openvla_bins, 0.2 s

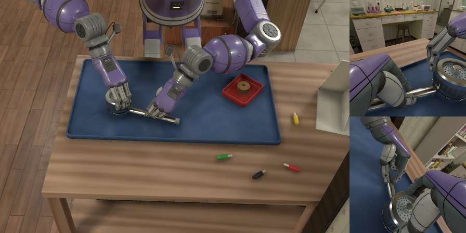R -173 -66 1282, -3 66 75, 57 63 -53, 74, tips 15 3 124, 21 92 125, 4 92 125, -12 91 122. L -81 -16 1293, -56 44 70, 26 -71 65, 2, tips 16 -34 125, 16 -58 125, 6 -44 65, -10 -42 58. Base. Camera 998, 3 -66 -75

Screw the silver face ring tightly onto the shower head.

128 128 128 127 134 134 155 128 141 128 128 123 129 128 127 128 128 128 128 128 128 128 128 128 128 0 128 128 128 128 128 128 128 128 128 128 128 128 128 128 128
